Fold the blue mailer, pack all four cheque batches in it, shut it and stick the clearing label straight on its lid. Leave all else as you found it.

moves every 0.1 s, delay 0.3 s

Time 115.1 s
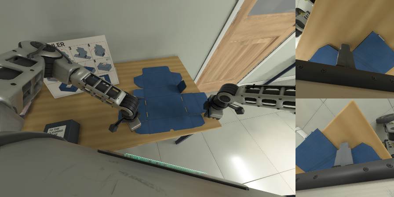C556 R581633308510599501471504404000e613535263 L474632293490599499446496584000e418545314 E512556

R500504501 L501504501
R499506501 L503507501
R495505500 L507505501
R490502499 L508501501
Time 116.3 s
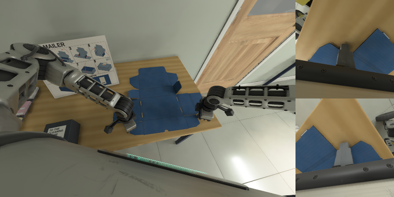C556 R570634307512599502471505404000e609537269 L467634292489599499446495584000e413546312 E512556

Re500501500
hold
L502500500
R497501500 L507501501e508500504
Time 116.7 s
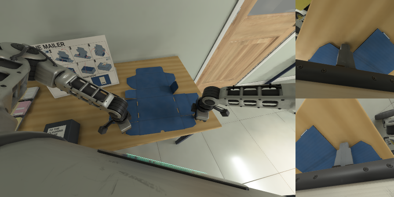C556 R565634306512599502471505404000e606537271 L463634292489599499446495584000e408544310 E512556

R498501500 L511501502e512500506
L512499502500500498500
L510498502501500495500
R496501500 L508495502502500491500
L507492502502500487500
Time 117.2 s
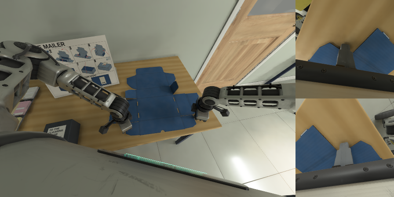C556 R566634306512599502471505404000e607537271 L464634292488599498446495584000e411544311 E512556

L507490502502500484500
L508488502503500482500
L513484503504500478500
L519479504504500475500
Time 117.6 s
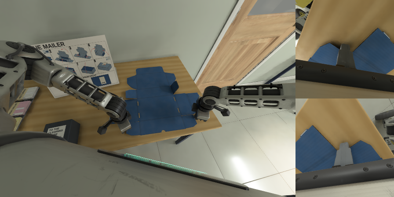C556 R566634306512599502471505404000e607537271 L465632292496600499445499584000e406543309 E512556

R495501499 L527479505503501481500
R496501499 L534484506502501490500
R498501500 L535492505500500499500e530504526
L533498505499500504500e542503532
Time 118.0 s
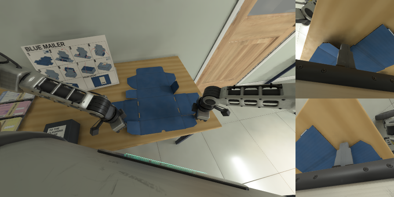C556 R567634307513599502471505404000e607537271 L468626292525597504446511584000e391539298 E512556

L532505505499500505500e544507528
L529511504500500504500
L523516503500500502500
L517518503
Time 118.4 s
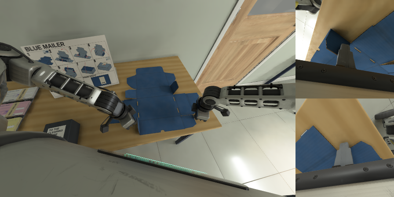C556 R566634306511599502471505404000e607537271 L482622294530595504448513584000e401540306 E512556

L512518502500500500500
L508516502
L503512501
L500508500
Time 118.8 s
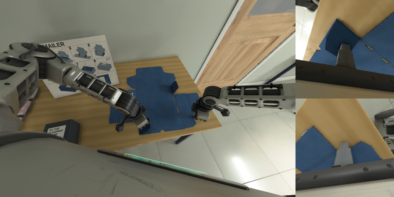C556 R566634306511599501471505404000e607537271 L493628296526597504447511584000e415546312 E512556

L500508500
hold
hold
R494501500
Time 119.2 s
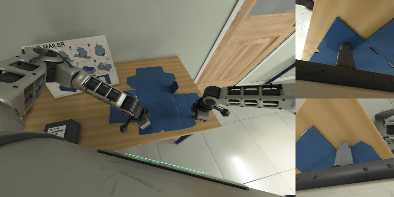C556 R566634306511599502471505404000e607537271 L495632296526597504447511584000e417549313 E512556

R490501499500500501500
R489500499
R490498500499499505500
R490495500499499509500
R491493500499500513500
R490491499498500516500
